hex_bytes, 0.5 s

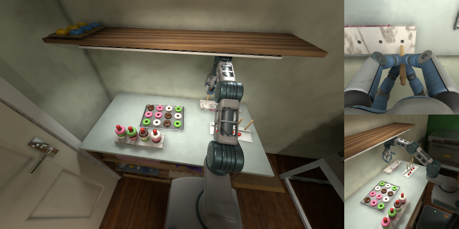R 289 541 710, 2 99 11, -59 -8 80, 7, tips 0 -11 157, 13 0 157, 0 15 158, -13 0 157. Base. Camera 707, 0 75 66, 100 0 0

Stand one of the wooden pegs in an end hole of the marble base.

7F98308B3800800800FFF800800800800800800800800800800800800800800800
